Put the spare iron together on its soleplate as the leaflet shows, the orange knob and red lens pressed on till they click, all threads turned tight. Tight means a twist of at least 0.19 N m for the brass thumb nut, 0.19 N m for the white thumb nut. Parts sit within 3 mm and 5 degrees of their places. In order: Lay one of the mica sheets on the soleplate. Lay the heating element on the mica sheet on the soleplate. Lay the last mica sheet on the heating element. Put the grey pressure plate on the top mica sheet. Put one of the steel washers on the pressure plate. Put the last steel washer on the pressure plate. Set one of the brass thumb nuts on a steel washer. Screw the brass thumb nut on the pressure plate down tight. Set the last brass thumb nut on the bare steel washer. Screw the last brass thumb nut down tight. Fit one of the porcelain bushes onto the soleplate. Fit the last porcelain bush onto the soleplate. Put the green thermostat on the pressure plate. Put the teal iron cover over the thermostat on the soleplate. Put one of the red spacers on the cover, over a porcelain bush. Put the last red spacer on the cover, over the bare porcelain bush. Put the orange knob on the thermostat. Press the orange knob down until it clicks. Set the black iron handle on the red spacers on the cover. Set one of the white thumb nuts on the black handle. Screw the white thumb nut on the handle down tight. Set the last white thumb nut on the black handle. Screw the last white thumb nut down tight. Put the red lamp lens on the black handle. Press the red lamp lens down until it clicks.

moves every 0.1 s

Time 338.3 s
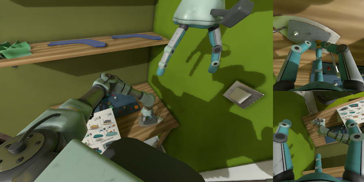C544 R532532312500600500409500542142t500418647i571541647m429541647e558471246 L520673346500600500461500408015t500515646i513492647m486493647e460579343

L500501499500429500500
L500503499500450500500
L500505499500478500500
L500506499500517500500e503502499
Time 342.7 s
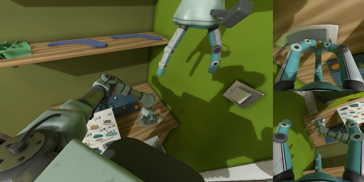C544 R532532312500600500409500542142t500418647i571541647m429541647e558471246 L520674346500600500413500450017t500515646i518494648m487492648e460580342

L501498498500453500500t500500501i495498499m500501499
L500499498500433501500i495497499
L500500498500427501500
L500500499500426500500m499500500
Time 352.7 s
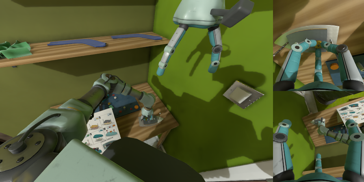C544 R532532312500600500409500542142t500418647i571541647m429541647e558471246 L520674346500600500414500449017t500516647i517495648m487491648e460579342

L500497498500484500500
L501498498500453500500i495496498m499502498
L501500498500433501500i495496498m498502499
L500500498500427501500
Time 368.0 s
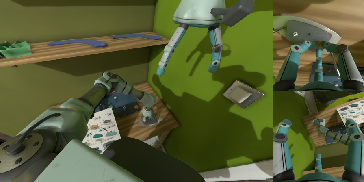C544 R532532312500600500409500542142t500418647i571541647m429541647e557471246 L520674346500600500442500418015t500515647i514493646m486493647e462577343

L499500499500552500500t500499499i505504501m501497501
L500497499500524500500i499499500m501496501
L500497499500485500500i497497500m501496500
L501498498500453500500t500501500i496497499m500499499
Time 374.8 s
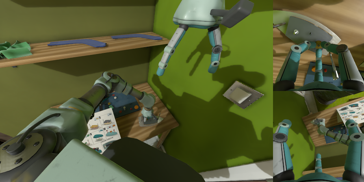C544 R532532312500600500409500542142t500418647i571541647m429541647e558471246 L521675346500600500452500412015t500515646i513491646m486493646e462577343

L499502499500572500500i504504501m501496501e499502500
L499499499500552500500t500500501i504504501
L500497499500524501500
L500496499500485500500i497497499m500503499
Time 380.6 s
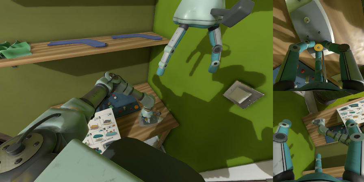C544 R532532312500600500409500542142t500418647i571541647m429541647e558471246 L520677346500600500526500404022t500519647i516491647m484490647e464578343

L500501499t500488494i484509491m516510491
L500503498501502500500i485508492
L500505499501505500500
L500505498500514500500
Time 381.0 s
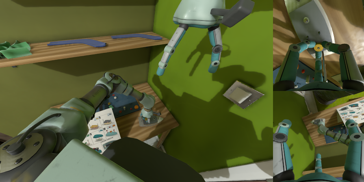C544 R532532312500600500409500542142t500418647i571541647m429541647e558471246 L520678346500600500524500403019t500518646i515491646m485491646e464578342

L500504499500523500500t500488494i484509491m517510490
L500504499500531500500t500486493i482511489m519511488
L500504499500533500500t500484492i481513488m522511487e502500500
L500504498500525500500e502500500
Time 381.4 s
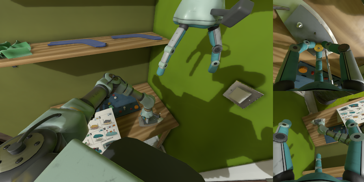C544 R532532312500600500409500542142t500418647i571541647m429541647e558471246 L521678346500600500494500400018t500518645i514491645m485493646e464579343

L500504498500514500500m522510487
hold
hold
hold
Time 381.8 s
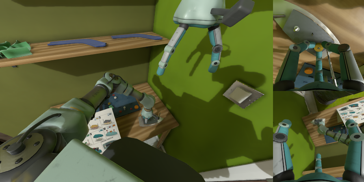C544 R532532312500600500409500542142t500418647i571541647m429541647e558471246 L521678346500600500482500402018t500517645i514491645m485493646e464578343

L500504498500512500500
L500504498500523500500
L500504498500533500500i483514489m523509487
L500504499500533500500
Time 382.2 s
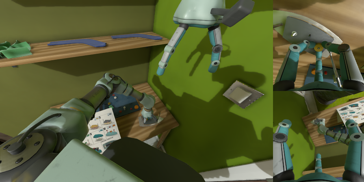C544 R532532312500600500409500542142t500418647i571541647m429541647e558471246 L521678346500600500457500410018t500518645i515491645m485492646e464579343

L500504498500524500500
hold
L500504498
hold
hold
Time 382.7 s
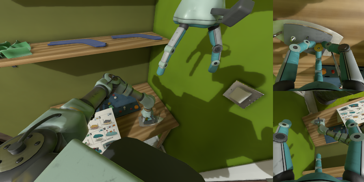C544 R532532312500600500409500542142t500418647i571541647m429541647e558471246 L521678346500600500444500417018t500518645i515492645m485492646e463579343

L500504498500512500500
L500504498500524500500
L500504498500533500500
L500504498500533500500
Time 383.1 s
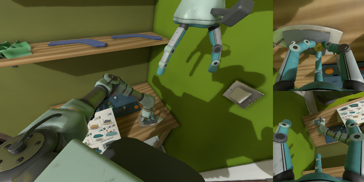C544 R532532312500600500409500542142t500418647i571541647m429541647e558471246 L521678346500600500424500435018t500518645i515492645m485492646e463580342

L500504498500524500500
hold
hold
hold
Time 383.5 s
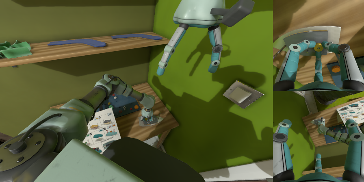C544 R532532312500600500409500542142t500418647i571541647m429541647e558471246 L521678346500600500415500448018t500517645i515492645m486492646e463580342

hold
L500504498500503500500
L500504498500506500500
hold
hold
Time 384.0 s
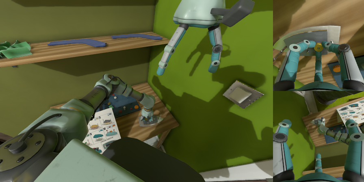C544 R532532312500600500409500542142t500418647i571541647m429541647e558471246 L521678346500600500413500452018t500517645i515492645m486492646e463580342

hold
L500503498500498500500t500488494i486509492m517508491
L500501498500491500500t500496499i495503498m506503498
L500497498500471500500t500501500i501500500m499500500
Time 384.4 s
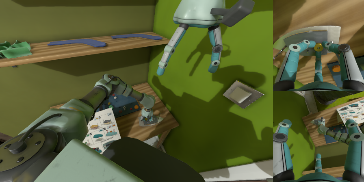C544 R532532312500600500409500542142t500418647i571541647m429541647e558471246 L521678346500600500415500447020t500518646i516491646m485491646e463580342

L500493498500450500500t500502500i501499500m498499500e504487503
L500490498500435500500t500502499i501499499m498499499
L500488499500430500500i500499499
L500492499500429500500
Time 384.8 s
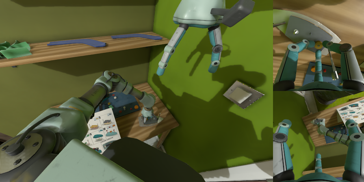C544 R532532312500600500409500542142t500418647i571541647m429541647e557471245 L520674346500600500474500404024t500521645i517490645m483490645e463576343

L500497499500432500500t500501501i502499501m498499501
L500501498500452500500t500502501i502499501m498499501
L500502499500474500500i502499501m498499501
hold
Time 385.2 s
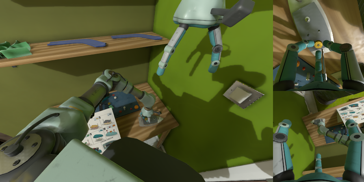C544 R532532312500600500409500542142t500418647i571541647m429541647e557471245 L520674346500600500526500404028t500522646i519489646m481489646e464575343

Lm499500500
hold
L500500498t500493500i494503500m506504500
hold
Lm505503500
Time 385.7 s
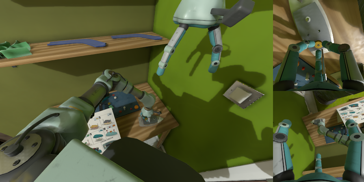C544 R532532312500600500409500542142t500418647i571541647m429541647e557471246 L520674346500600500527500404020t500517646i516491647m484491647e464575343

hold
hold
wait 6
L500501500
L500503500
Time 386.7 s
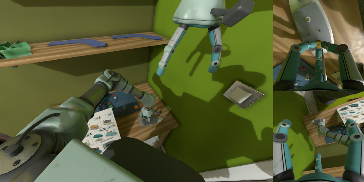C544 R532532312500600500409500542142t500418647i571541647m429541647e557471246 L520674346500600500527500404015t500516646i513492646m487492646e464575343

L500505499500504500500
L501505498500525500500
L501503499500549500500t500500501
L501503499500567500500i501501501
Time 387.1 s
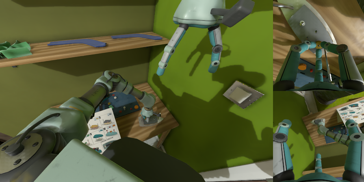C544 R532532312500600500409500542142t500418647i571541647m429541647e558471246 L521675346500600500493500400015t500515646i513492646m486493646e464576343

L500503498500574500500t500501502m502499501e499505499
L500503498500576500500i501502502m503498501
L500503498500572500500i500501500m504498500
L500504498500551500500t500502501m504497500
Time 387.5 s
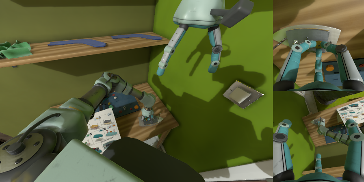C544 R532532312500600500409500542142t500418647i571541647m429541647e558471246 L521675346500600500420500441015t500515647i514493648m487492647e463578343

L500504498500527500500t500502500i498499498m504497499
hold
hold
hold
L500500498
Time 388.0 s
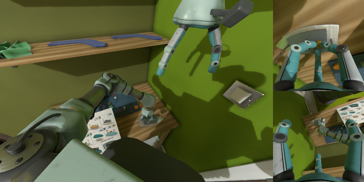C544 R532532312500600500409500542142t500418647i571541647m429541647e558471246 L521675346500600500412500452015t500516647i513492646m488491647e462578343

L500498498500496500500
L500497499500475500500
L500498500500451500500t500499500i501500501m496504500
L500499500500433500500m494507500
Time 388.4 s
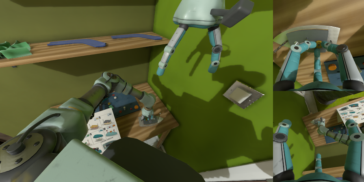C544 R532532312500600500409500542142t500418647i571541647m429541647e557471245 L521674346500600500426500433015t500516647i513492646m489490647e462577343

L500500499500427500500m496503500e506492501
L500500499500425500500m500499500
L500501499500429500500
L500503499500450500500
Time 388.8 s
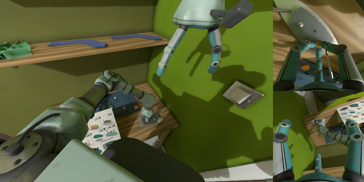C544 R532532312500600500409500542142t500418647i571541647m429541647e558471246 L521675346500600500504500400015t500515647i514492647m486493647e464575343

L500506499500478500500
L500505499501517500500
L500504498501548500500m501500500
L500503498500568500500t500501500
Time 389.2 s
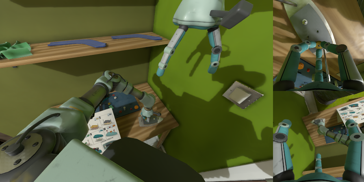C544 R532532312500600500409500542142t500418647i571541647m429541647e558471246 L521675346500600500504500400015t500515647i514492647m486493646e464576343

L500503498500574500500m503498501
L500503498500576500500m503497501e499503500
L500503498500572500500t500502500m504497501
L500500498500552500500m503496501
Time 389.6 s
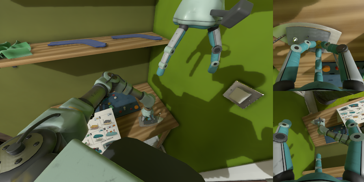C544 R532532312500600500409500542142t500418647i571541647m429541647e558471246 L521675346500600500426500433015t500516647i514492647m488493647e463577343

L500498498500523500500m501496500
L500497498500484500500t500499500m498500499
L501498498500454500500i499501500m496502499
L500499499500434500500m497502500
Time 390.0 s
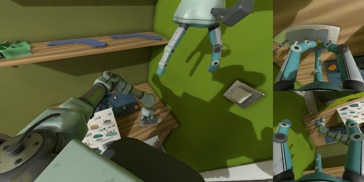C544 R532532312500600500409500542142t500418647i571541647m429541647e557471245 L521674346500600500426500432016t500516647i514492647m487492646e462576343

L500500498500427500500m499500500
L500500499500425500500
L500501499500429500500m501500500
L500503499500450500500
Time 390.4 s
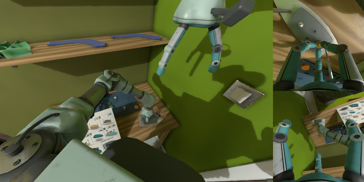C544 R532532312500600500409500542142t500418647i571541647m429541647e557471245 L521674346500600500504500400015t500516647i513493647m486492646e463575343

L500506499500478500500
L500506499500517500500
L500504499500547500500e501503499
L500503498500567500500i501499500m501499501
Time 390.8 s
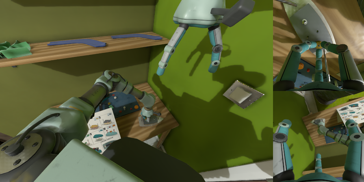C544 R532532312500600500409500542142t500418647i571541647m429541647e558471246 L521675346500600500504500400015t500516647i513493647m486494646e464576343

L500503498500574500500t500499500i502499499m501497501
L500503498500576500500m502496501
L500502498500573500500m502494502
L500500498500552500500t500499501m502493502
